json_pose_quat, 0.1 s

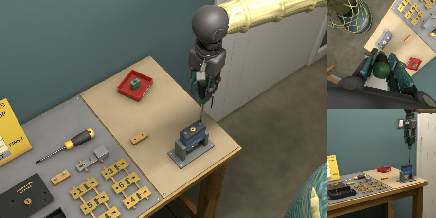R 531 186 301, 0 -1 -100, 77 63 0, 31. Camera -180 530 1262, 57 -18 -80, -31 -95 0
{"arm": {"position": [0.531, 0.186, 0.301], "rotation": [0.003, 0.429, 0.903, -0.002], "gripper": 0.031}}

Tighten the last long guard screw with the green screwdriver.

{"arm": {"position": [0.531, 0.186, 0.300], "rotation": [0.000, 0.215, 0.977, -0.006], "gripper": 0.017}}
